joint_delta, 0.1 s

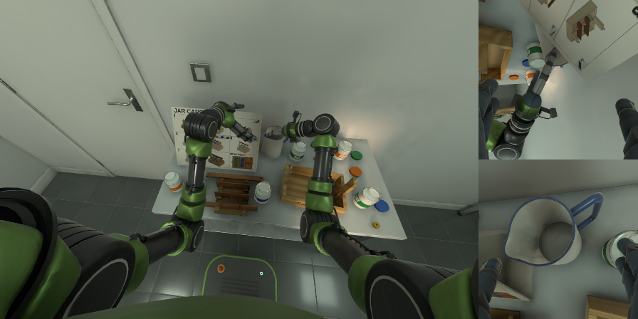R joints 3 23 98 52 -93 90, 677 -140 169, 48 19 -86, 8 -98 -17, 126, tips 0 -74 145, 12 73 146, -12 73 147. L joints -11 15 127 6 -70 -135, 613 32 308, 44 -64 -63, 90 33 29, 126, tips 0 75 145, 12 -74 147, -12 -74 147. Torso joints 634. Base. Head 6 55. Camera 106 7 788, 56 6 -82, 10 -99 0

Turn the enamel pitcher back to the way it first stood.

R460553460391551750500t500499500i500501501m500500500 L500500501500500500500 B500500500
